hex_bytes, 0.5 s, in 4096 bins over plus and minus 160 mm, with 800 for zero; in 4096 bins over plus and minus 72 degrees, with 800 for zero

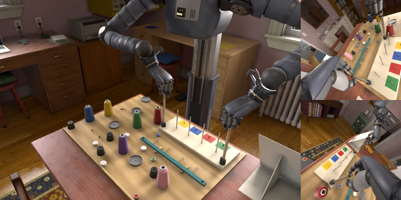R 62 523 915, 0 100 0, 80 0 -61, 8, tips 15 30 124, 16 63 125, 6 43 74, -10 40 66, -22 39 60. L 291 523 668, 0 100 1, 99 -1 15, 7, tips 15 -31 124, 15 -63 125, 6 -44 74, -10 -40 66, -22 -39 60. Base. Camera 746, 0 52 85, 100 1 0

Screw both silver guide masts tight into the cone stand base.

8028018048128032CDED78008008008008008008008008008008008008008008007ED7F880A80D7FF2C8EC4800800800800800800800800800800800800800800800800800800
